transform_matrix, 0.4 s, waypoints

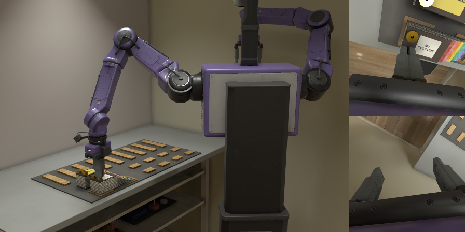R 484 -76 461, 0 0 -100, 0 100 0, 94. L 49 558 90, 0 0 -100, 84 -54 0, 3. Base. Camera -1448 280 678, 97 -1 -24, -1 -100 -1
right matrix: -1.000 0.002 0.000 0.484 0.002 1.000 0.001 -0.076 0.000 0.001 -1.000 0.461; gripper: 0.094
left matrix: 0.537 0.843 0.000 0.049 0.843 -0.537 0.001 0.558 0.001 0.000 -1.000 0.090; gripper: 0.003
base: 0.000 0.000 0.000

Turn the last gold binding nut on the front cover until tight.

right matrix: -1.000 0.002 0.000 0.483 0.002 1.000 0.000 -0.075 0.000 0.000 -1.000 0.461
left matrix: 0.999 -0.050 0.001 0.048 -0.050 -0.999 0.001 0.558 0.001 -0.001 -1.000 0.088; gripper: 0.007
